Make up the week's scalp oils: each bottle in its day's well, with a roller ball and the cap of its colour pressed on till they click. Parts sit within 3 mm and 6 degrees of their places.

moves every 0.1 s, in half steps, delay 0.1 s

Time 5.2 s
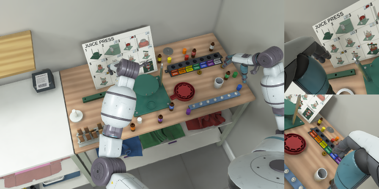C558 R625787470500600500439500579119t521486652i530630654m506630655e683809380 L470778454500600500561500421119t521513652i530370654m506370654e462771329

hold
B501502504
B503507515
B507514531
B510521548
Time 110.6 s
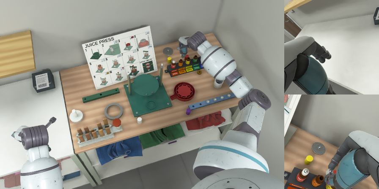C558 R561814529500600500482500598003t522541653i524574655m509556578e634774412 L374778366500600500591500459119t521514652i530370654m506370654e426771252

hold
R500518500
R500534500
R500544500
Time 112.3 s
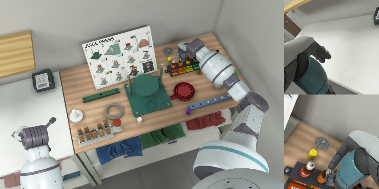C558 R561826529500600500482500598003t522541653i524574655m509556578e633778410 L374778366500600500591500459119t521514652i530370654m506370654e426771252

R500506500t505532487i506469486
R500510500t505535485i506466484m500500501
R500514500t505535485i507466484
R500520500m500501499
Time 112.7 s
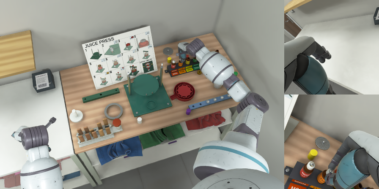C558 R561826529500600500482500598002t522543653i524574655m509556580e633779410 L374778365500600501591500459119t521514652i530370654m506370654e426771252

R500524500
R502528500
R502530500
hold
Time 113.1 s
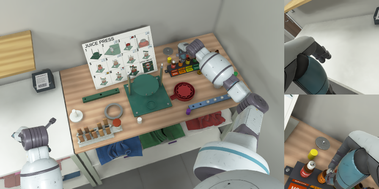C558 R561827529500600501482499598002t521543652i524574654m509556579e633779409 L374778365500600501591500459119t521514652i530370654m506370654e426771252

hold
R502514502t504529489i506471488e504496500
R502498500t503524491i504475490e506492502
R500488502t503521493i504478492e506490502
R500480500t503519494i504481493
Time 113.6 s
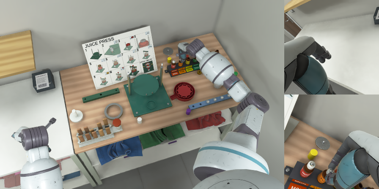C558 R561826529500600500482500598002t521543653i524574655m509556579e633778410 L374779365500600500591500459119t521514652i530370654m506370654e425771252

R500480500t502517495i503482494
Rt502516495i502483494
Ri502484495
Rt502515495i502485495
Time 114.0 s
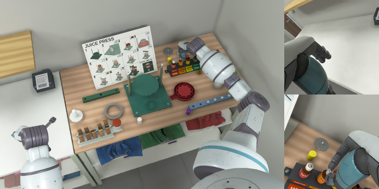C558 R562824528500600500482500598003t521542653i524574655m509556579e634777410 L374778365500600501591500459119t521514652i530370654m506370654e425771252

hold
Rt502514496i502486495
hold
R500500498
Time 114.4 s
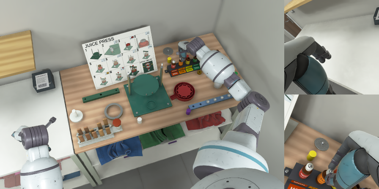C558 R561824529500600500482500598003t521542653i524574655m509556579e634777410 L374778366500600500591500459119t521514652i530370654m506370654e425771252

R500510500
R500520500t501511497i501490497
R500518500t500504499i500497499
Rt500499500i500501500
